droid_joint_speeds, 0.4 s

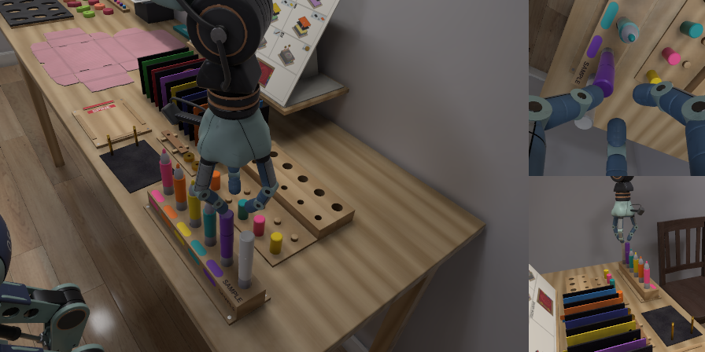R joints 40 18 103 9 51 -48, 362 -299 169, 3 0 -100, 100 5 3, 30, tips 0 -22 147, 21 12 147, -19 11 147. Torso joints 245. Base. Camera 149 -650 559, 45 62 -64, 83 -55 6

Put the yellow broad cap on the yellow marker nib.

[-0.23, 0.46, -0.50, -0.08, 0.06, 0.28, 0.77, 0.000, 0.003, 0.000, -0.002, -0.001, 0.000, 0.000, 0.000, 0.000, 0.000, 0.000, 0.000, 0.000]
